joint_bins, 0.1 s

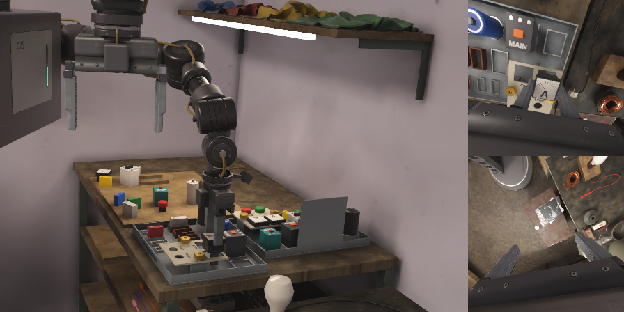R joints 154 46 -147 96 -83 38 -164, 461 -477 448, 0 0 -100, 97 26 0, 110. L joints 89 -6 -115 65 -67 9 12, 561 5 93, 0 0 -100, 48 -87 0, 45. Torso joints 840. Camera 698 -1308 628, -8 97 -25, 99 9 7

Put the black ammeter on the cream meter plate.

128 128 128 128 128 128 128 255 127 127 127 126 128 127 128 77 128
